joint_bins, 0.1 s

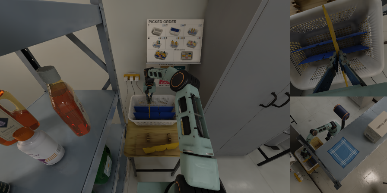R joints 8 64 37 59 -37 68 26, 672 100 913, -1 -1 -100, 0 100 -1, 4. Torso joints 390. Base. Head 0 40. Camera 5 135 1536, 76 0 -65, 0 -100 0

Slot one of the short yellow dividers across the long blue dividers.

128 129 127 128 128 127 128 0 128 128 128 128 128 128
